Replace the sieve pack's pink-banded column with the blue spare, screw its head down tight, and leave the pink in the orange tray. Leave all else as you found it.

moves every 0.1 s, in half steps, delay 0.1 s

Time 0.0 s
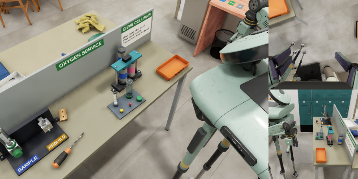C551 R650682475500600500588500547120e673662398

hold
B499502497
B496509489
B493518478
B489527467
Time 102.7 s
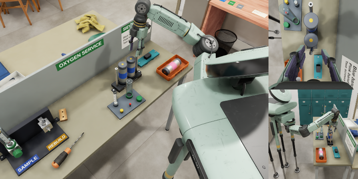C551 R514691480489599489430500571050e596666452

R574502611513500487500e501490496
R575502609513500487500e497490497
R569510604513500487500e497496497
R552540579511500491500e504510504
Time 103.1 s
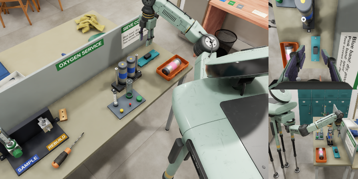C551 R529691502498600496430501571050e595664451

R532576548508500494500e521532507
R514604522e528548511
R506610508e530554510
R501594501e523548508
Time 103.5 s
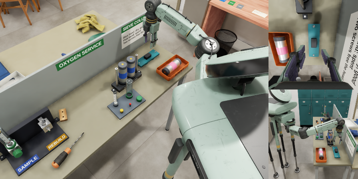C551 R533709509500600500430500571050e600672453

R500570500e518538504
R499538499500500500500
R499514499
hold
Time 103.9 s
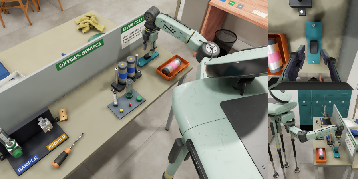C551 R533719508500600500430500571050e602677454

hold
R499518501
R497536503
R497542503
R499536501
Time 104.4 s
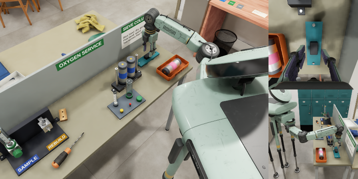C551 R533724509500600500430500571050e602681454

R500530500
R500526500
R500516500
hold
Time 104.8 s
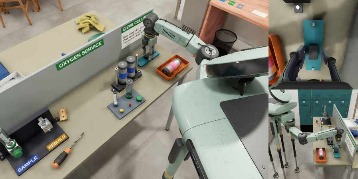C551 R533729509500600500430500571050e603684455

R500500500
R500500500500500500460
R500500500500500500460
R500500500500500500460e501492499
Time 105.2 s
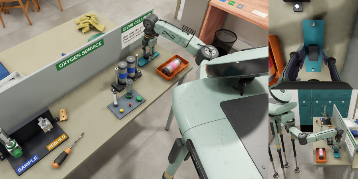C551 R533730509500600500430500571047e603684455

R500500500500500500460
R500498500500500500460
hold
hold
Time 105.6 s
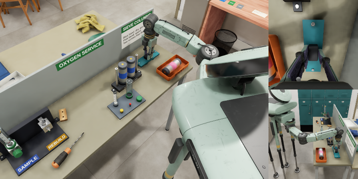C551 R533730509500600500430500571028e603683454

hold
hold
hold
R500470500
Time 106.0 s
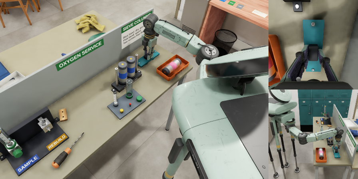C551 R533730509500600500430500571028e603683454

R500438500
R497404500
R500388500e476442493
R500380500e476436488
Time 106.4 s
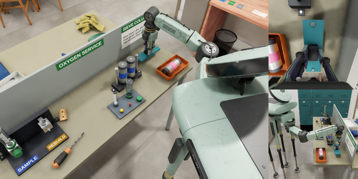C551 R532713509500600500430500571028e600675454

R500378500e469434486
R497382497e462440488
R493392490e463446486
R478418468e476458488
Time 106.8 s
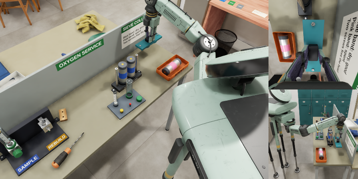C551 R532689508500600500430500571028e593662451

R461452443e491472489
R444478420e498486493
R437492407e499492496
R431498399e493492496
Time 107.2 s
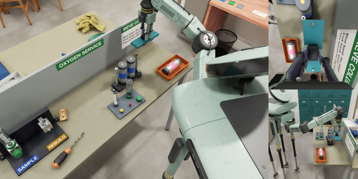C551 R522682494501600500430500571028e592658450

R431500396
R431500399
R432500400e473492499
R437502407499498501500e470488496
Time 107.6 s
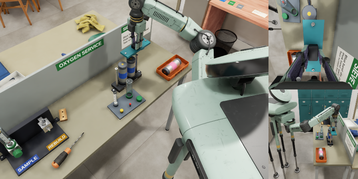C551 R508682473501600500430500571028e587656449

R445504422
R463516447499500501500
R481528473
R494524492
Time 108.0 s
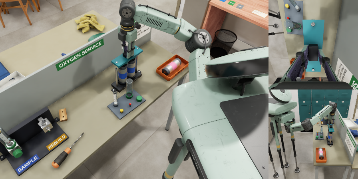C551 R500686461500600500429500571028e583656449

hold
hold
hold
R500506500
R500512500
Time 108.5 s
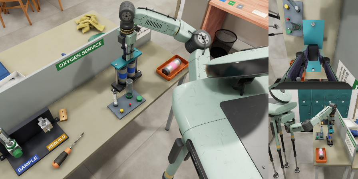C551 R499687461500600500429500571028e584657450

R500516500
R500514500
R500514500
R500514500
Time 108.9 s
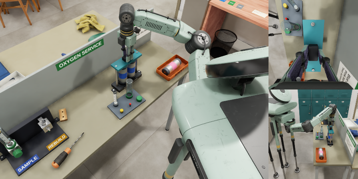C551 R499690461500600500429500571028e584659451

R500520500e503504503
R499524501e506506503
hold
hold
